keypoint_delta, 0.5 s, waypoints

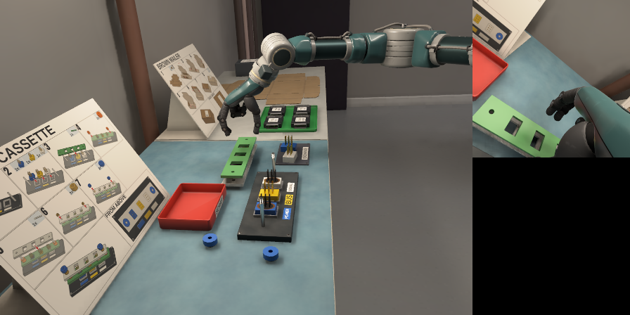R -18 352 942, 1 100 0, -98 1 20, 60, tips 15 9 124, 24 84 125, 6 84 126, -10 40 66, -22 39 60. Base. Camera 1325, -4 42 91, 100 9 0

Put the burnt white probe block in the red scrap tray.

R552497398491501502511500498t501504500i500496500m500496500r500500500l500500500 B500500500
